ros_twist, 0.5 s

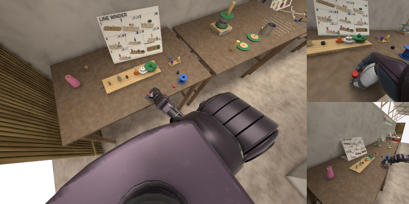R 419 -184 15, 42 38 -83, 67 -74 1, 15, tips 12 20 104, 13 58 105, 5 37 62, -8 34 56, -18 33 50. Base. Head -30 66. Camera 101 -32 669, 35 -20 -91, -50 -87 0

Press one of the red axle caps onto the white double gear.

twist: {linear: {x: 0.003, y: -0.001, z: -0.002}, angular: {x: 0.00, y: 0.00, z: 0.00}}
gripper: {position: 0.016}
thumb: {thumb_x: 0.000, thumb_y: 0.000, thumb_z: 0.000}
index: {index_x: 0.000, index_y: 0.000, index_z: 0.000}
middle: {middle_x: 0.000, middle_y: 0.000, middle_z: 0.000}
ring: {ring_x: 0.000, ring_y: 0.000, ring_z: 0.000}
little: {little_x: 0.000, little_y: 0.000, little_z: 0.000}
cmd_vel: {linear: {x: 0.000, y: 0.000}, angular: {z: 0.000}}
head: {pan: 0.00, tilt: 0.00}
